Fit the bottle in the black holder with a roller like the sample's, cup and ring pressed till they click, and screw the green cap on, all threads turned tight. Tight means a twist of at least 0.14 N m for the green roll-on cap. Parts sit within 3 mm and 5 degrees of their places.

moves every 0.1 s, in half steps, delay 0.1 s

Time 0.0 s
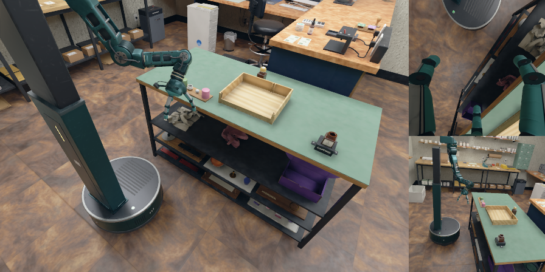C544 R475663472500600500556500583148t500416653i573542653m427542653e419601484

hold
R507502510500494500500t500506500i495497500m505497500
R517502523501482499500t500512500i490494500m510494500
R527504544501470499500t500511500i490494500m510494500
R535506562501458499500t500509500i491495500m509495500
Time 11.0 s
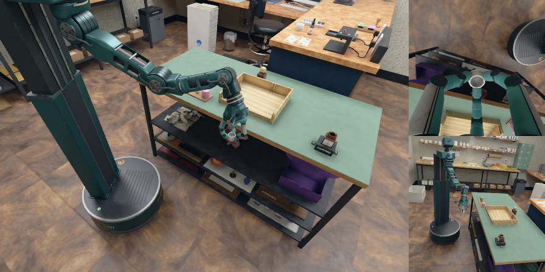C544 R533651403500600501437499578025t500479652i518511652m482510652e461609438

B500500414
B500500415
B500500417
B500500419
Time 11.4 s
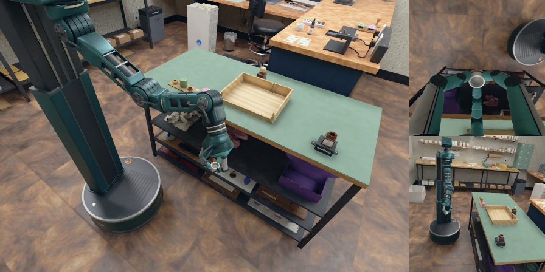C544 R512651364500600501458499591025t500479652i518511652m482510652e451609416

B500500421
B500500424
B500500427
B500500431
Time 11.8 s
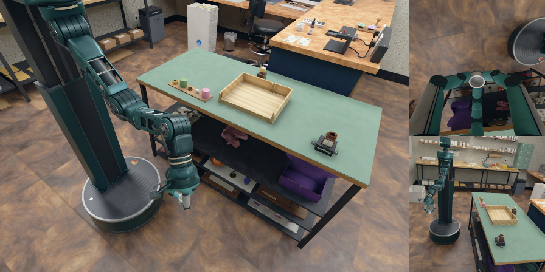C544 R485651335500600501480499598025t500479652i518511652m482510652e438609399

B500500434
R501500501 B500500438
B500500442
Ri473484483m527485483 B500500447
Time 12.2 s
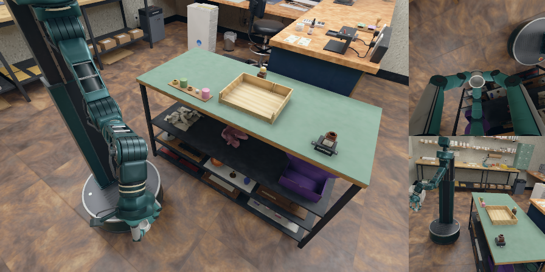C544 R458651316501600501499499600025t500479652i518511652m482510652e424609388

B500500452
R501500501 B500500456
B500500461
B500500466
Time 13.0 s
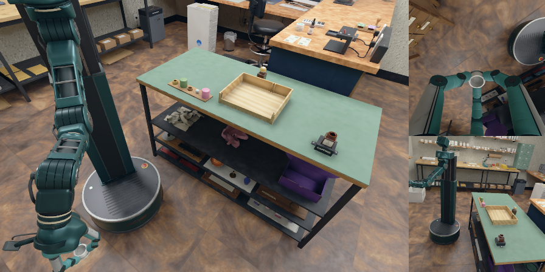C544 R425651301501600501519499598025t500479652i518511652m482510652e407610378

B500500494
B501500500
B505500507
B510500515
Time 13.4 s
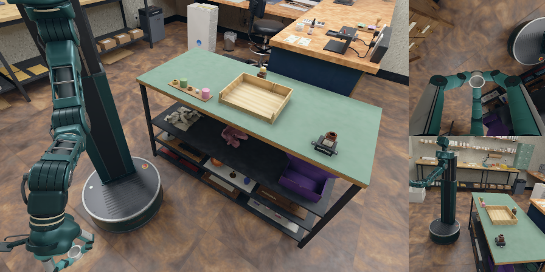C544 R425651301501600501520499598025t500479652i518511652m482510652e407610378

B516500524
R506502497 B521501531
B526501539
B530501545
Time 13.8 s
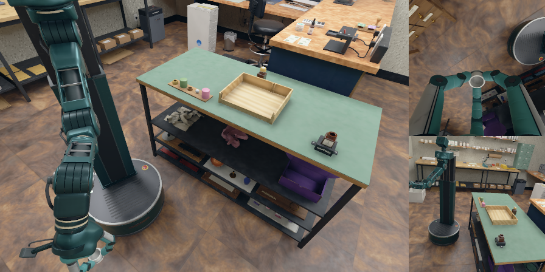C544 R444651299501600501511499599025t500479652i518511652m482510652e419610374

B535502550
B539502557
R503502500 B543502563
B546503568
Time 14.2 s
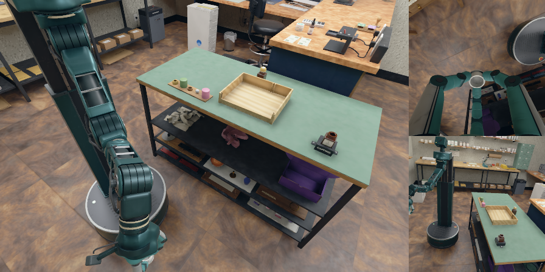C544 R480651300501600501494499600025t500479652i518511652m482510652e443610370

R504502501 B550503573
B552504576
B554504578
B556504581
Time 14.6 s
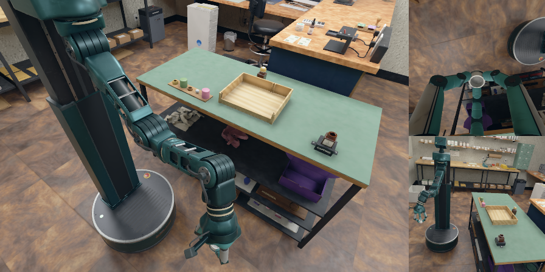C544 R529651312500600501472499596025t500479652i518511652m482510652e476610371

B557504582
B558505585
Ri474483483m527486483 B558505585
B557505582
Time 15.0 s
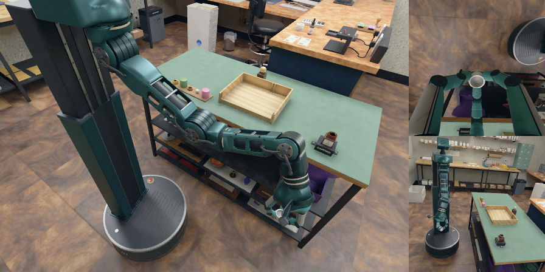C544 R577651336500600501449499586025t500479652i518511652m482510652e512610381

R500498503i474483483m527486483 B556505581
Ri474483483m527486483 B555505579
Ri474483483m527486483 B554504576
Ri474483483m527486483 B551504572
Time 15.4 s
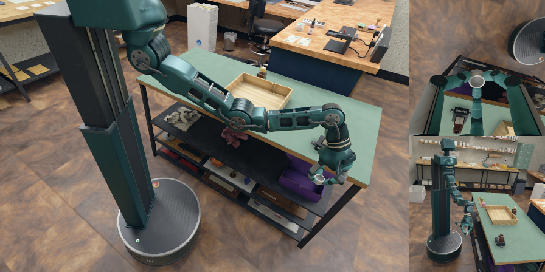C544 R617651371500600501430499571025t500479652i518511652m482510652e542609398

Ri474483483m527486483 B548504570
Ri474483483m527486483 B545504565
R497498500i474483483m527486483 B542503558
Ri474483483m527486483 B537503552
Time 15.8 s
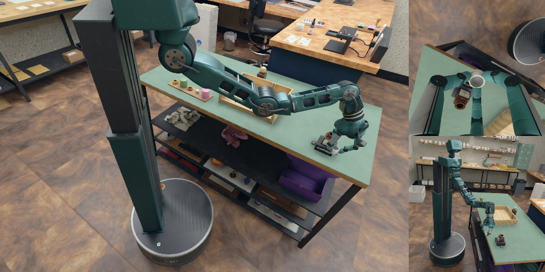C544 R643651406499600501417499555025t500479652i518511652m482510652e564609418

Ri474483483m527486483 B533502547
Ri474483483m527486483 B528502540
R497498497i474483483m527486483 B524502532
Ri474483483m527486483 B518502526
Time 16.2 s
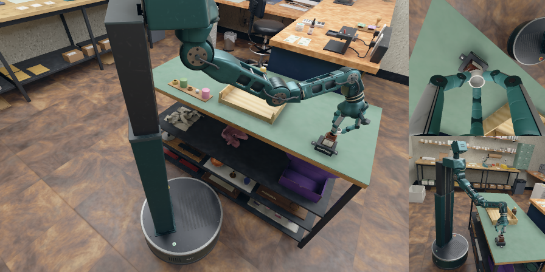C544 R656652432499600501410499544025t500479652i518511652m482510652e576609433

R497498497i474483483m527486483 B513501517
R497498494501500499500i474483483m527486483 B508501510
Ri474483483m527486483
Ri474483483m527486483
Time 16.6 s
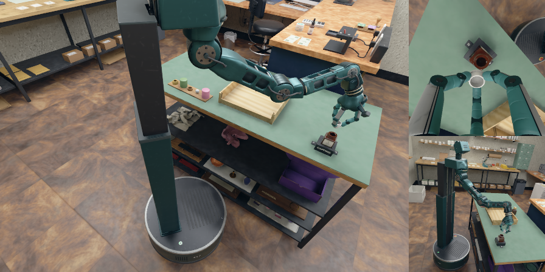C544 R659652438500600501409499541025t500479652i518511652m482510652e579610437

Ri474483483m527486483
Ri474483483m527486483
Ri474483483m527486483
R501500501i474483483m527486483
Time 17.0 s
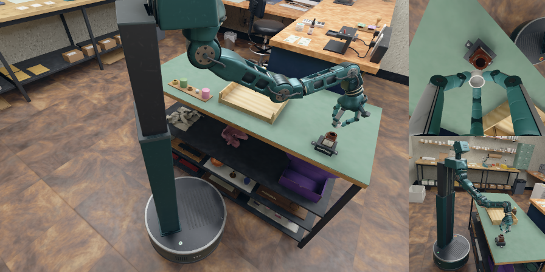C544 R658651438500600501409499541025t500479652i518511652m482510652e579610437

Ri474483483m527486483
Ri474483483m527486483
Ri474483483m527486483
Ri474483483m527486483
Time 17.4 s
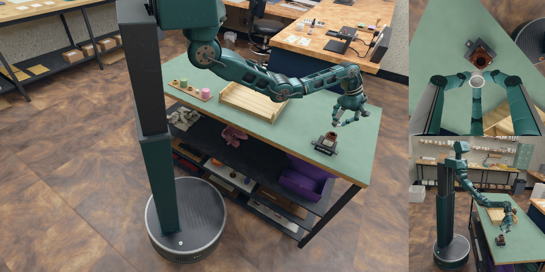C544 R658651438500600501409499541025t500479652i518511652m482510652e579610437

R499500499i474483483m527486483
R497502489500502503500i474483483m527486483
R494506480502504504500i474483483m527486483
R492506476502504504500i474483483m527486483
R491508478502504504500i474483483m527486483
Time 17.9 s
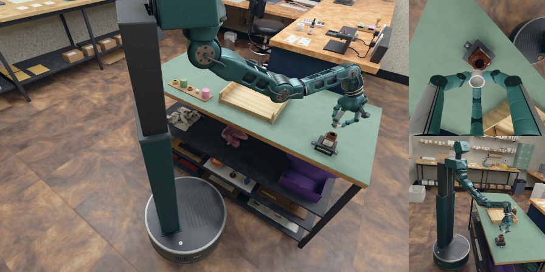C544 R658652435498600502410497542025t500479652i518511652m482510652e579610435

R495512485i474483483m527486483
R497518492i474483483m527486483
R499522499t501521489i474483483m527486483
R500524500t501521489i474483483m527486483
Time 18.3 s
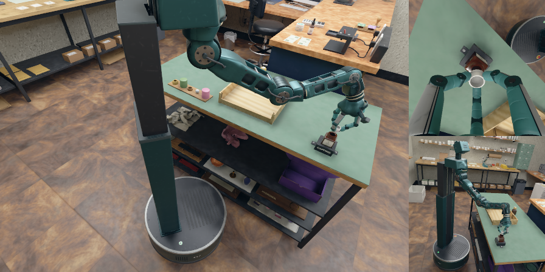C544 R656655432496600502410496544025t500479652i518511652m482510652e578612434

R500524500t501521489i474483483m527486483
R499522499t501521489i474483483m527486483
R500520500t501521489i474483483m527486483
R500518500500502500500t501521489i474483483m527486483
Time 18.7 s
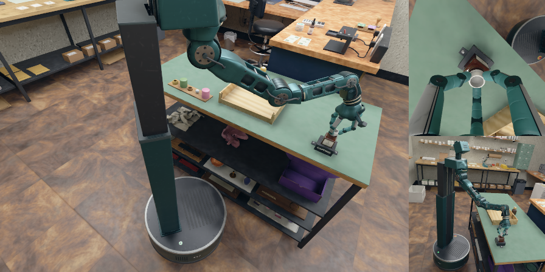C544 R656660432496600502410496544025t500479652i518511652m482510652e578613434

R500518500t501521489i474483483m527486483
R499524501t501521489i474483483m527487483
R499532501t501521489i474483483m527487483
R500538500i474483484m527487484
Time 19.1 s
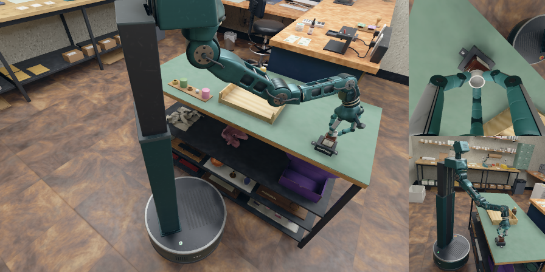C544 R657661432498600502410497544025t500479651i519511652m482510652e578613434

Rt500521490i473484483m527484483
hold
hold
R500524500
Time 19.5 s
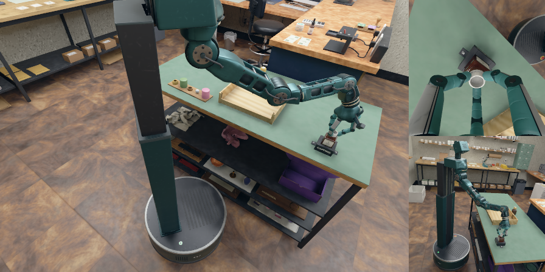C544 R657661432498600502410497544025t500479652i519511652m482510652e578612434

R500512500t500516493i479488489m521488489
R500506500t500506498i492496497m508496497
R499500501t500499500i501500500m499500500
R499498501t500499500
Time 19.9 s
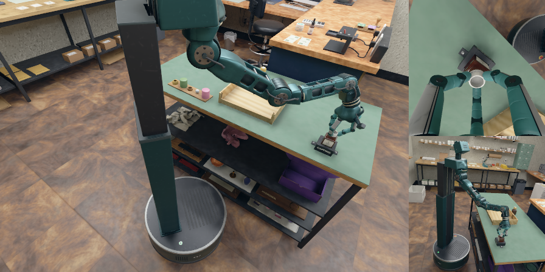C544 R657661432496600502411496544026t500478652i519511652m482510652e578613434

Rt500498500i501501500m499501500
Ri501501499m498501499
Rt500494500i505503500m494503500
Rt500492500i506503500m493504500
Rt500494500
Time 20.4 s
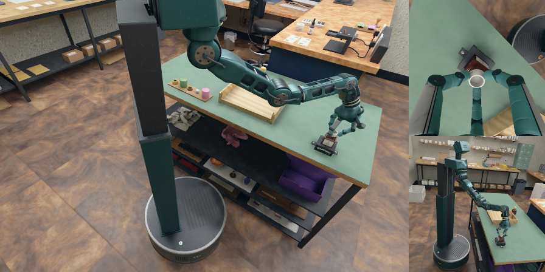C544 R656661433496600502411496544036t500473652i523513652m477513652e578613434

Rt500501500i499500500m501500500
R500488500t500504499i495497498m505497498
R499470499t500500501i499500500m501500500
R479456514500494500500t500501500i499499500m501499500
